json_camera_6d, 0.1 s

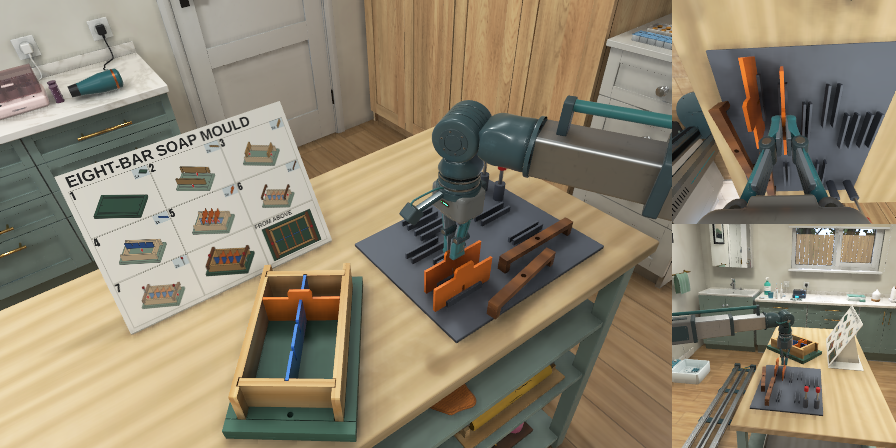R 206 42 829, 10 77 63, -52 -50 69, 3. Base. Camera 657, -10 -77 -63
{"arm": {"position": [0.206, 0.042, 0.829], "rotation": [-0.846, 0.401, -0.352, -0.523, -0.497, 0.692], "gripper": 0.003}, "base": [0.000, 0.000, 0.000]}

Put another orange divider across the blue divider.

{"arm": {"position": [0.205, 0.037, 0.825], "rotation": [-0.846, 0.401, -0.352, -0.523, -0.497, 0.692], "gripper": 0.000}, "base": [0.000, 0.000, 0.000]}
